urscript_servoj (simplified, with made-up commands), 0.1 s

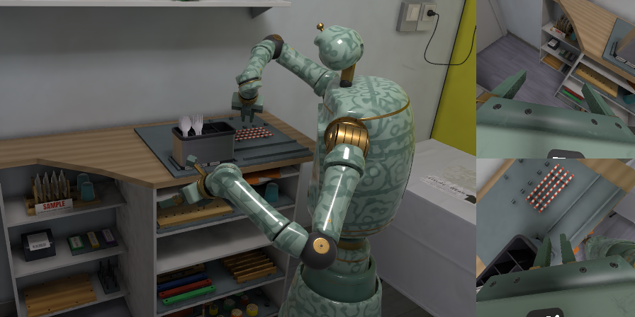R joints 127 25 -108 117 -129 140 -59, 408 -187 177, 3 -56 -82, -100 -3 -2, 19. L joints 17 52 -1 122 -137 69 160, 534 299 92, 71 -41 -57, -49 -87 1, 110. Torso joints 273. Base. Camera 228 1472 782, 11 -90 -42, -99 -15 7
right: servoj([2.2141, 0.4330, -1.8789, 2.0371, -2.2503, 2.4373, -1.0378])
right: rq_move(212)
left: servoj([0.3048, 0.9119, -0.0234, 2.1246, -2.3982, 1.2047, 2.7846])
left: rq_move(0)
set_torso([0.273])
set_base([0.000, 0.000, 0.0000])

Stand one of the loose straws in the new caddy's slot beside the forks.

right: servoj([2.1851, 0.5214, -1.9268, 2.0132, -2.2725, 2.4457, -0.9925])
left: servoj([0.3050, 0.9095, -0.0272, 2.1209, -2.4007, 1.2030, 2.7836])
set_torso([0.275])
set_base([0.000, 0.000, 0.0001])
